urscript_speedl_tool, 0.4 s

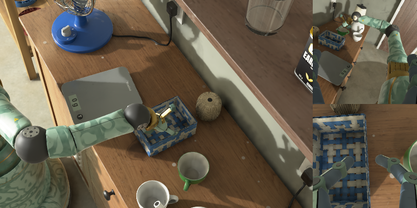R 71 1127 695, 55 77 33, 51 0 -86, 21, tips 0 -16 96, 0 16 97. L -396 852 1019, 64 15 -75, -71 -26 -65, 83, tips 0 50 96, 0 -49 97. Camera 2046, 2 83 56, 100 -2 0

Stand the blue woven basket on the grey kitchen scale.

speedl(in_tool([-0.080, 0.005, 0.117, 0.00, 0.00, 0.00]), a=5) # right
rq_move(188) # right
set_thumb([0.000, 0.000, 0.000]) # right
set_index([0.000, 0.000, 0.000]) # right
speedl(in_tool([0.000, -0.001, 0.001, 0.00, 0.00, 0.00]), a=5) # left
rq_move(0) # left
set_thumb([0.000, 0.000, 0.000]) # left
set_index([0.000, 0.000, 0.000]) # left
